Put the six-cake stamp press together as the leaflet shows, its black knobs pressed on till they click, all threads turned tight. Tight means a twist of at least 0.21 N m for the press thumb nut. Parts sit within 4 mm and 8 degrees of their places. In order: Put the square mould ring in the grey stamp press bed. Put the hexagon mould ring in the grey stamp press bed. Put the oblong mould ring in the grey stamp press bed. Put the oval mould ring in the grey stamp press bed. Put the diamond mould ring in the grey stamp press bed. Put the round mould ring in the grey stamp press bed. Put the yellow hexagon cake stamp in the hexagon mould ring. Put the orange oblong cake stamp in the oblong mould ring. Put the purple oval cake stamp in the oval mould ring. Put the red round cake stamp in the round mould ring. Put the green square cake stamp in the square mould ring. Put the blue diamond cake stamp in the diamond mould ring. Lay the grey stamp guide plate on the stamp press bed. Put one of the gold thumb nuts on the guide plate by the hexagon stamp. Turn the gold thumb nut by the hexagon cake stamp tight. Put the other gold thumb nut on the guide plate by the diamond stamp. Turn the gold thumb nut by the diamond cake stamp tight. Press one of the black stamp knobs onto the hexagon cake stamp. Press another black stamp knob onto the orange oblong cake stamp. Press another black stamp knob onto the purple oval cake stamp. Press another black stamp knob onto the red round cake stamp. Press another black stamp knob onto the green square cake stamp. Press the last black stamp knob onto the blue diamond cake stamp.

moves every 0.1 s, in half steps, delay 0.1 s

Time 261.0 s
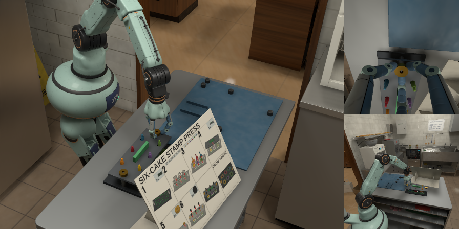C537 R488781590500600499546499411024t500480646i517510646m483510646e451667650

R500500500500600500500
R500500500502602499500
R501500502499602498500
R501500502499604498500
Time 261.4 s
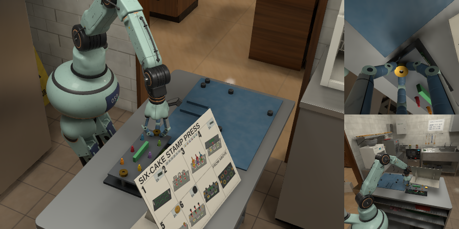C537 R488781589500600500480500402024t500480646i517510646m483510646e451667650

R500500500499602498500
R500500500500602500500
R500500500500602500500
R500500500499604498500
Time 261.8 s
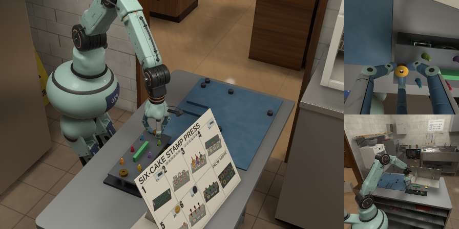C537 R488781590499600500413499451024t500480646i517510646m483511646e451667650

R500500500499604498500
R500500500500600500500
R500500500500602500500
R500500500499600498500
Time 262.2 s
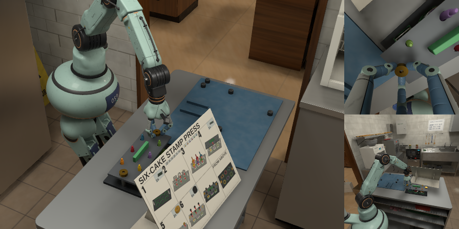C537 R488781590500600500401500517024t500480646i517510646m483510646e451667650

R500500500499590498500
R500500500500572500500
R502500499500544500500
hold
